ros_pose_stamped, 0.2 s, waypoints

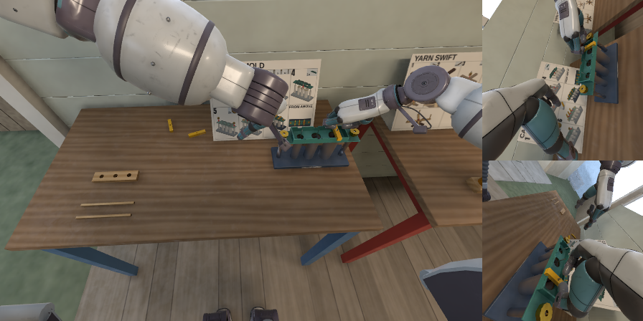R 596 -357 168, 40 1 -92, 5 100 4, 8, tips 24 38 133, 26 78 135, 9 54 91. L 558 -73 237, 32 34 -88, -73 69 0, 69, tips 21 4 154, 21 -117 155, 8 -54 93. Base. Head -3 55. Camera 106 -5 693, 57 -3 -82, -5 -100 0
right_pose: {position: {x: 0.5959, y: -0.3573, z: 0.1679}, orientation: {x: 0.030, y: 0.979, z: 0.013, w: 0.201}}
right_gripper: {position: 0.0078}
right_thumb: {thumb_x: 0.0242, thumb_y: 0.0380, thumb_z: 0.1331}
right_index: {index_x: 0.0264, index_y: 0.0781, index_z: 0.1355}
right_middle: {middle_x: 0.0087, middle_y: 0.0543, middle_z: 0.0911}
left_pose: {position: {x: 0.5583, y: -0.0728, z: 0.2367}, orientation: {x: -0.384, y: 0.892, z: 0.094, w: 0.221}}
left_gripper: {position: 0.0694}
left_thumb: {thumb_x: 0.0214, thumb_y: 0.0039, thumb_z: 0.1535}
left_index: {index_x: 0.0210, index_y: -0.1174, index_z: 0.1549}
left_middle: {middle_x: 0.0085, middle_y: -0.0544, middle_z: 0.0927}
base: {forward: 0.0000, left: 0.0000, turn_left: 0.000}
head: {pan: -0.053, tilt: 0.961}

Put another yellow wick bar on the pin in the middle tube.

right_pose: {position: {x: 0.5909, y: -0.3780, z: 0.1870}, orientation: {x: 0.076, y: 0.976, z: -0.001, w: 0.206}}
right_gripper: {position: 0.0076}
right_thumb: {thumb_x: 0.0243, thumb_y: 0.0378, thumb_z: 0.1331}
right_index: {index_x: 0.0260, index_y: 0.0780, index_z: 0.1354}
right_middle: {middle_x: 0.0087, middle_y: 0.0543, middle_z: 0.0921}
left_pose: {position: {x: 0.5619, y: -0.0527, z: 0.2236}, orientation: {x: -0.412, y: 0.880, z: 0.097, w: 0.216}}
left_gripper: {position: 0.0560}
left_thumb: {thumb_x: 0.0214, thumb_y: -0.0061, thumb_z: 0.1535}
left_index: {index_x: 0.0210, index_y: -0.1074, index_z: 0.1549}
left_middle: {middle_x: 0.0085, middle_y: -0.0544, middle_z: 0.0926}
base: {forward: 0.0001, left: 0.0000, turn_left: 0.000}
head: {pan: -0.053, tilt: 0.960}
